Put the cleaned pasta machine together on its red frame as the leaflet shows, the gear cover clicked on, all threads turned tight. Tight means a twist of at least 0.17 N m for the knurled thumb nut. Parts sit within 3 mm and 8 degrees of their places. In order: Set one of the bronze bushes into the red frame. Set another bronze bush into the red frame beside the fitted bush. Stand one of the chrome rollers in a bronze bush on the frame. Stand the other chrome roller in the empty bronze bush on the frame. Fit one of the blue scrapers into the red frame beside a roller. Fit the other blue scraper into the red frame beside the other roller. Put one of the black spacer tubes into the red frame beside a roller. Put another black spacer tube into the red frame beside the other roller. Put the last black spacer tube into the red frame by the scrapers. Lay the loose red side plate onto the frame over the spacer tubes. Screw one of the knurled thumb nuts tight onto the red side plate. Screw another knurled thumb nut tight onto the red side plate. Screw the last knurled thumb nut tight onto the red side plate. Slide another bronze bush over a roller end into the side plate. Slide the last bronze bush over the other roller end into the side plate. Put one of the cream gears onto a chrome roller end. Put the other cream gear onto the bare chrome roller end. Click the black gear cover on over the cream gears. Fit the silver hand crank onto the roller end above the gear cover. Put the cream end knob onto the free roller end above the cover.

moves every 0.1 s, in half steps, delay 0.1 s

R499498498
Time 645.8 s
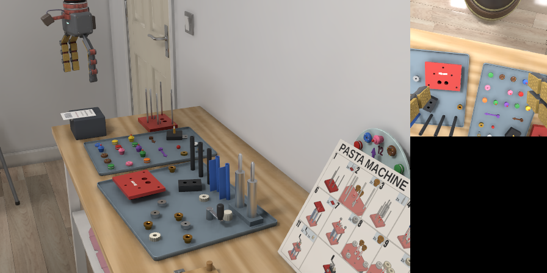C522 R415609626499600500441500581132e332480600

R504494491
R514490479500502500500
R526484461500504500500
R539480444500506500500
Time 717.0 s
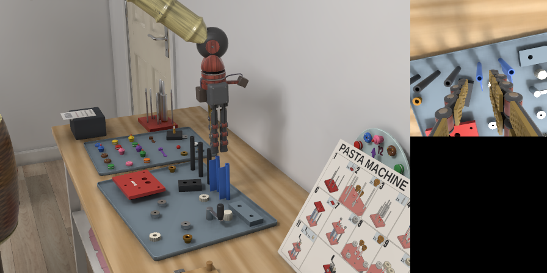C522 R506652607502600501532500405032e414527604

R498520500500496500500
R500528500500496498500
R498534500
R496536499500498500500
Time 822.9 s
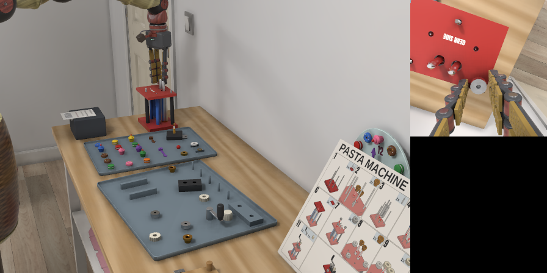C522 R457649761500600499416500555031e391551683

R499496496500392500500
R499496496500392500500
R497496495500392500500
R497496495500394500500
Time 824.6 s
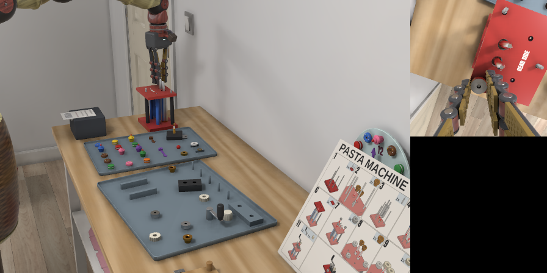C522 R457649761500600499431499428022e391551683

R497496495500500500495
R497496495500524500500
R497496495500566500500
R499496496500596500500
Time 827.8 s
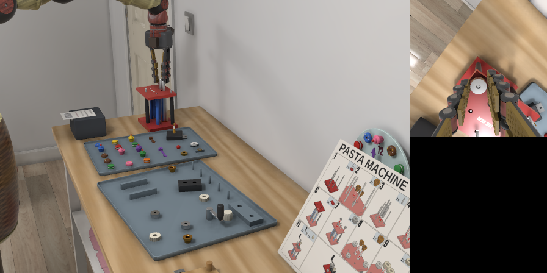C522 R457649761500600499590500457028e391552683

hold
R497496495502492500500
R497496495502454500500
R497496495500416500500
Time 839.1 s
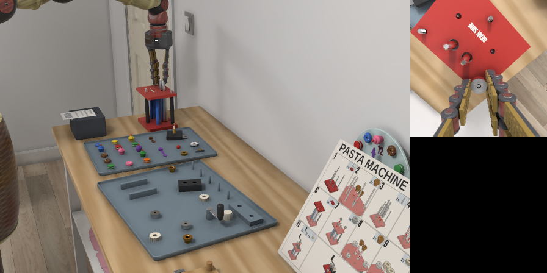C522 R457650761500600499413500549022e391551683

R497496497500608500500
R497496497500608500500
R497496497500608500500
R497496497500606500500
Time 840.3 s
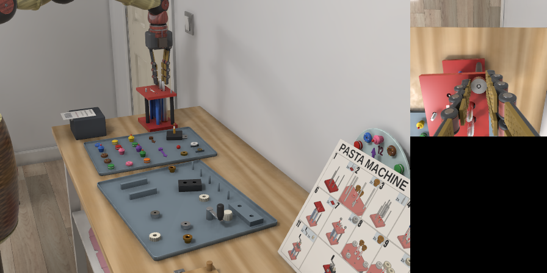C522 R457650761499600499597501523022e392552683

R499496498500606498500
R499496498500600498500
R499496496500564498500
R499496496500524500500
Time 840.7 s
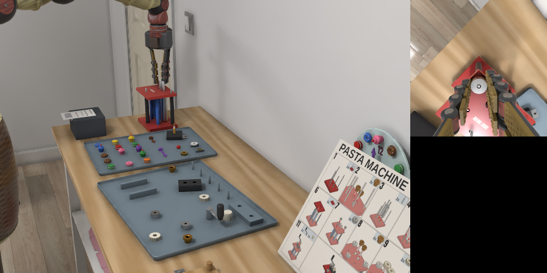C522 R457650761499600499592500461022e392552683

hold
hold
R499496496502500499510
R499496496502500499509
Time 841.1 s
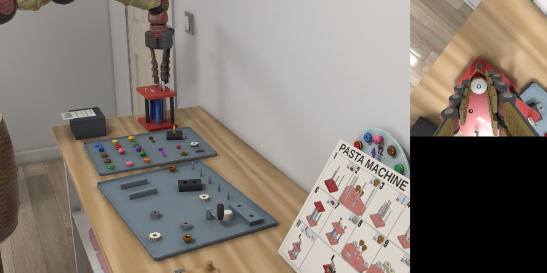C522 R457650761499600499590500457022e391552683

hold
hold
hold
hold
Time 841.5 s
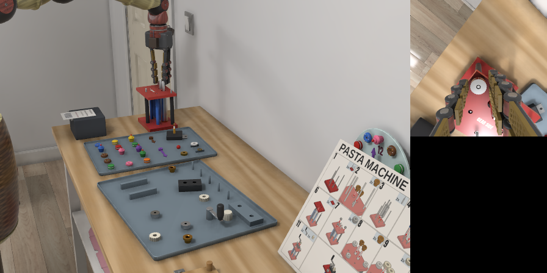C522 R457650761500600499590500457031e391552683

R497494495500492500500
R497496495500456500500
R497496497500416500500
R497496495500396500500
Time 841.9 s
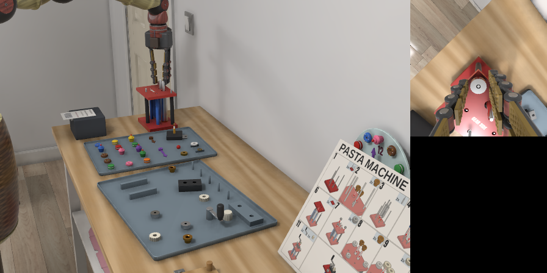C522 R457650761500600499599500488031e391552683

R497496495500392500500
R499496496500392500500
R499496496500394500500
R499496496500394500500
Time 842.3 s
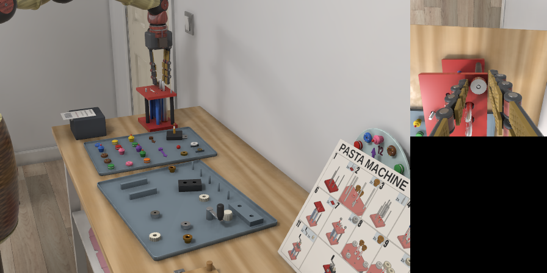C522 R457650761500600499578501562031e391552683

R497496495500392502500
R497496495500392502500
R497496495502392500500
R499494496502392500500
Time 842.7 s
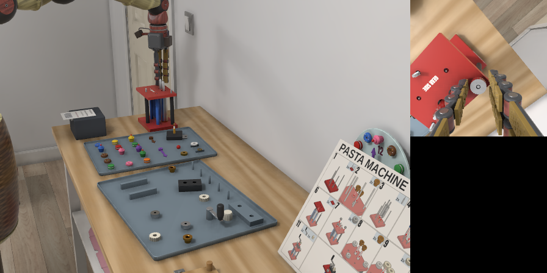C522 R457650761499600499510501600031e391552683

R499494496500394500500
R497496495500394500500
R497498495500392500500
R499496496500392500500
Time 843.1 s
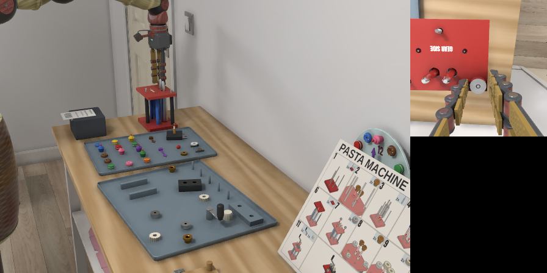C522 R457650761499600499436500577031e391552683

R499496496500392500500
R497496495502392500500
R497496495502394500500
R497496495500394500500
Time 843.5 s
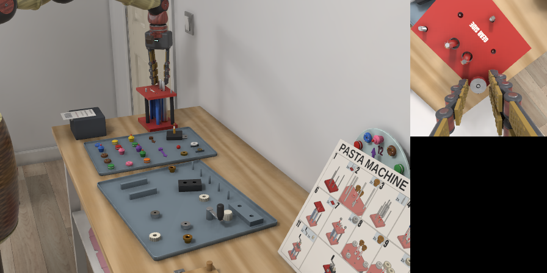C522 R457650761499600499400499508031e392552683

R499496496500392500500
R499496496500392500500
R499496496500400500500
R497494495500438500500
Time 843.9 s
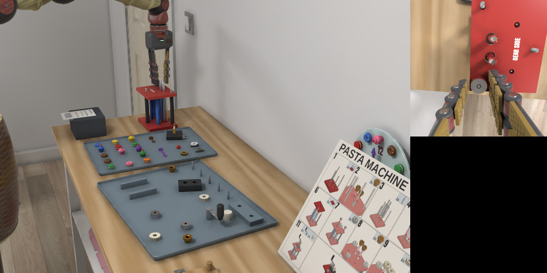C522 R457650761499600499424499436031e392552683

R497496495502476500500
hold
hold
R497496495500502500487
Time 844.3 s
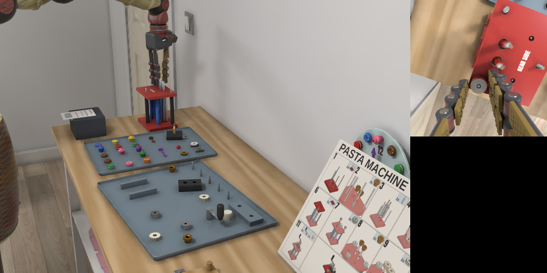C522 R457650761499600499431499428031e392552683

hold
hold
hold
hold
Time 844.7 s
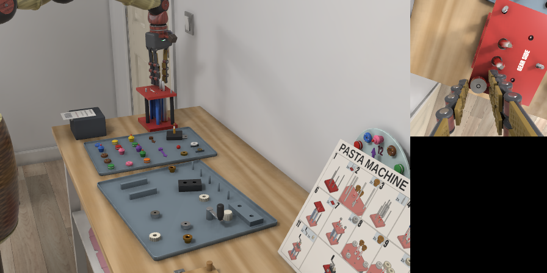C522 R457650761499600499430499428026e392552683

hold
hold
hold
R497496495500506500495
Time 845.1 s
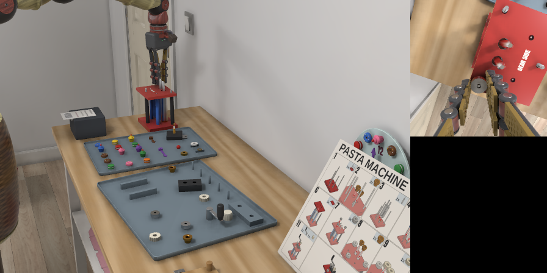C522 R457650761499600499430499428022e392552683

R497496495500544500500
R497496495500584500500
R497496495500604500500
R497496495500608500500
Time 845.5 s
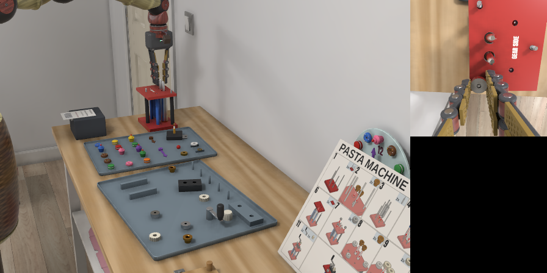C522 R457650761499600499404499472022e392551683

R497496495500608500500
R497496495500606500500
R497494495500606500500
R497494495500608500500
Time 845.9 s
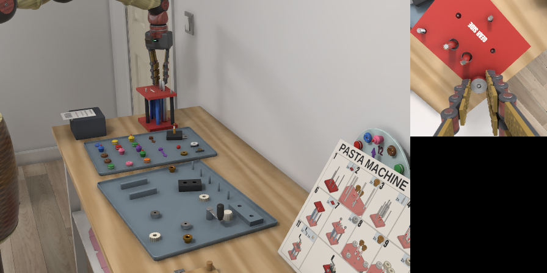C522 R457650761500600499408500540022e391551683

R497494495500608500500
R497494495500608500500
R497494495500608500500
R497494497500608500500
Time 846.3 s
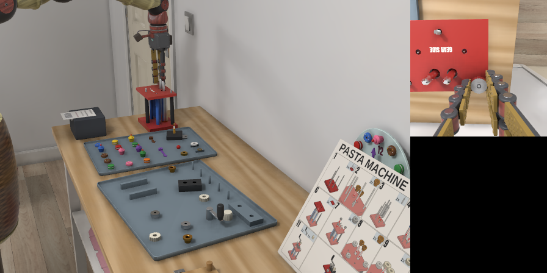C522 R457650761500600499474501597022e391551683

R497494497500608500500
R497494497500608500500
R497494497500606500500
R497494497500606500500
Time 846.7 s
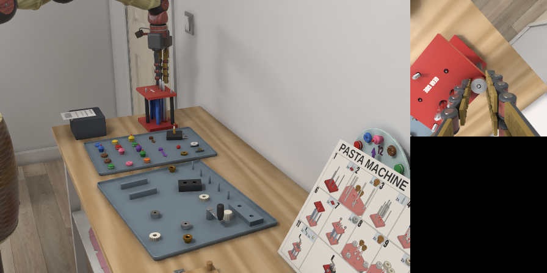C522 R457650761499600499542501591022e391552683

R497494497500608498500
R499494498500608498500
R499494498502608500500
R499494496502608500500
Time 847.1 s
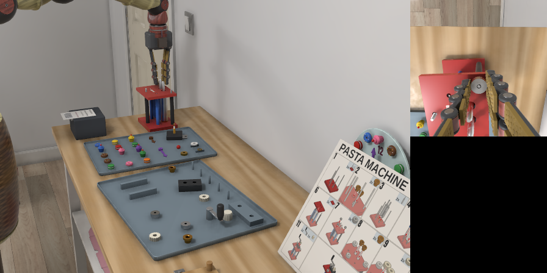C522 R457650761499600499597501524022e392552683

R499494496500608498500
R499494496500600498500
R499494496500562500500
R499494496500524500500
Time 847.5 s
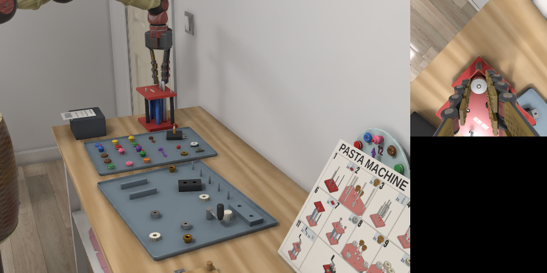C522 R457650761499600499591500459022e392552683

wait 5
R499492496
hold
hold
R499492496500500498510
R499492496500500498509
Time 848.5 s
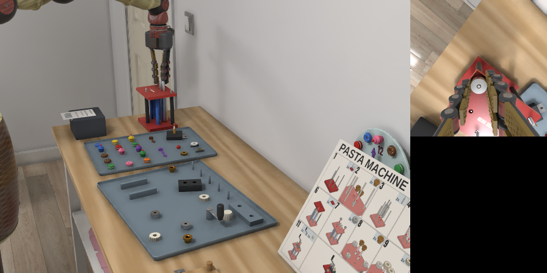C522 R457650761499600499590500457022e392552683

hold
hold
hold
hold
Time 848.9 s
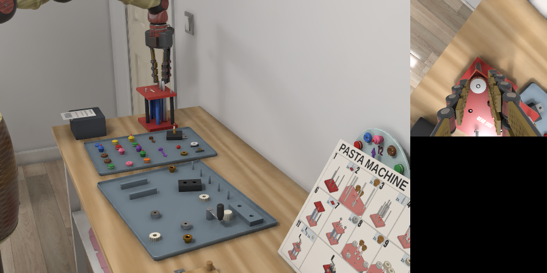C522 R457649761500600499590500457032e391551683

R497498495500476500500
R497496495500434500500
R497496495500404500500
R497496495501394502500
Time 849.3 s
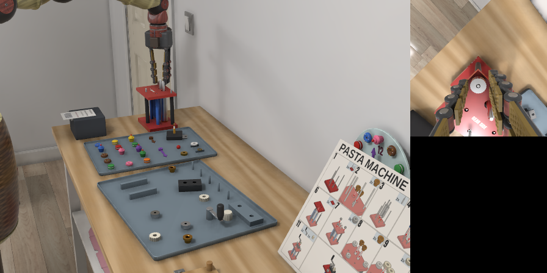C522 R457649761500600499599500487031e391551683

R499496496500392502500
R499496496500392500500
R497498495500392500500
R497494495502392500500
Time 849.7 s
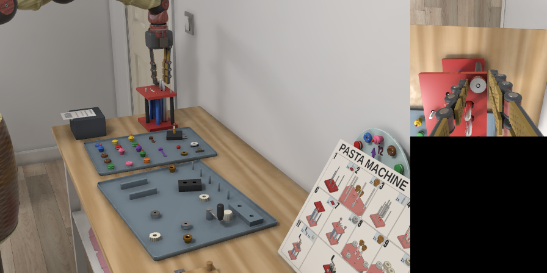C522 R457650761500600499578501562031e391552683

R497496495502392500500
R499496496500394500500
R499496496500394500500
R499496496500392500500
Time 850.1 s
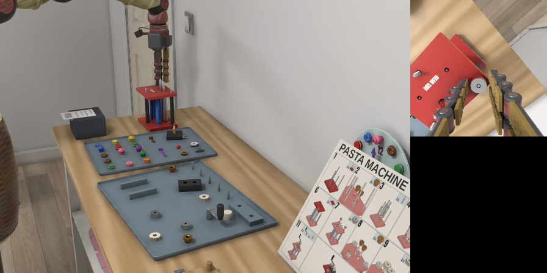C522 R457650761500600499511501599031e392552683

R497496495500392500500
R497496495500392500500
R497496495500394500500
R499496496500394500500
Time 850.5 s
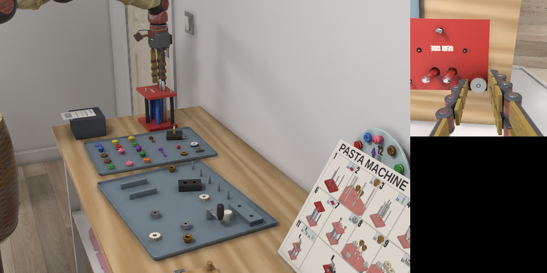C522 R457649761500600499436501577031e391551683

R499496496500392500500
R499496496500392500500
R497496495500392500500
R497496495500392500500
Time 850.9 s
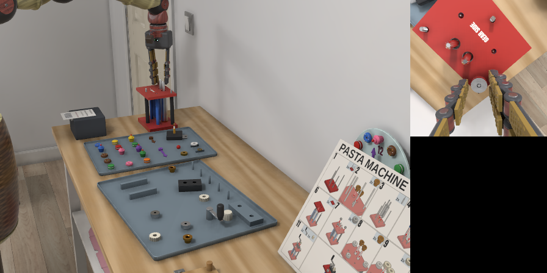C522 R457650761500600499400500508031e391552683

R497496495500394500500
R499496496500394500500
R499496496502416500500
R499496496502458500500
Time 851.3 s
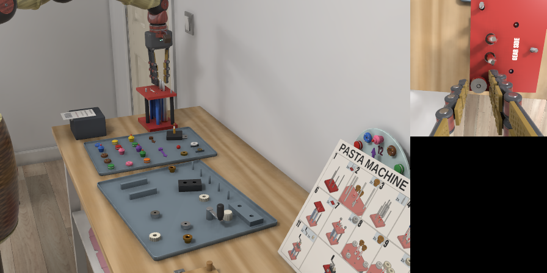C522 R457650761500600499423499436031e391551683

Re506538508
R497494497500500500500
hold
hold
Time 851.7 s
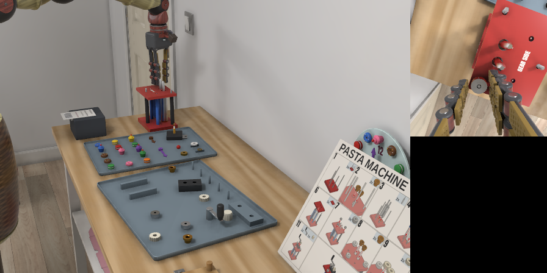C522 R457649761499600499430499428031e391552683

hold
hold
R498498493
hold
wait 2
